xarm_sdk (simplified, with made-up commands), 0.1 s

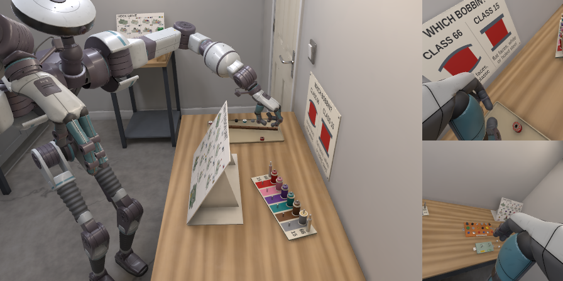R 637 -292 1269, 0 1 -100, 100 0 0, 119, tips 21 -14 152, 30 130 154, 6 130 155. L 553 641 867, 6 2 -100, -97 -24 -6, 8, tips 24 -38 133, 26 -78 136, 9 -55 93. Base. Camera 1231 -547 1643, -56 64 -53, 77 64 -4
right.set_servo_cartesian([636.6, -291.5, 1269.2, 179.9, -0.3, 90.0])
right.set_gripper_position(850)
right.move_thumb(21.3, -13.6, 151.9)
right.move_index(30.0, 129.6, 153.6)
right.move_middle(5.7, 130.3, 154.5)
left.set_servo_cartesian([553.0, 641.5, 867.0, -176.5, 0.0, -75.9])
left.set_gripper_position(55)
left.move_thumb(24.2, -38.4, 132.9)
left.move_index(26.0, -78.4, 135.9)
left.move_middle(8.8, -54.6, 92.6)
base.move(0.0, 0.0, 0.0)

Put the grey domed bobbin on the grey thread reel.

right.set_servo_cartesian([636.6, -291.6, 1269.4, 179.9, -0.3, 90.0])
right.move_index(30.0, 129.5, 153.6)
right.move_middle(5.7, 130.2, 154.5)
left.set_servo_cartesian([507.9, 672.6, 864.0, -176.8, 0.0, -75.9])
left.set_gripper_position(57)
left.move_index(25.7, -78.3, 135.8)
left.move_middle(8.8, -54.7, 91.9)
base.move(0.1, 0.1, 0.0)
